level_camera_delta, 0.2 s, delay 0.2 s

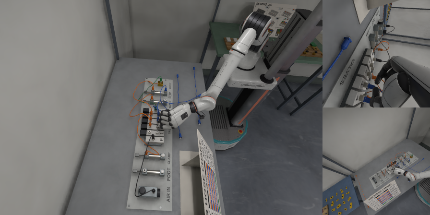R 38 812 523, -78 50 38, -46 -5 -89, 2, tips 23 49 154, 26 81 158, 9 64 89, -15 61 80, -31 60 72. Base. Camera 903, 5 80 59, 100 -6 0

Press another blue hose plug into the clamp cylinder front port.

R521478490500500500507t501495500i499508499m500497513r500498506l501496510 B500500500
